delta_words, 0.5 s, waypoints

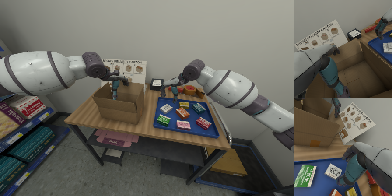R 150 417 538, 3 100 -3, -64 5 77, 73, tips 21 11 153, 30 105 155, 6 105 154. L -164 368 525, 10 99 -3, -19 -1 -98, 119, tips 17 37 136, 30 -150 139, 6 -154 135. Base. Camera 536, 0 62 79, 100 0 0

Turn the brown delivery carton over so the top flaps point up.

R right 0 close 1t500500500i500500500m500500500 L down 17 near 1 tipleft 1 close 1t506514482i500490492m499482486 B500500500
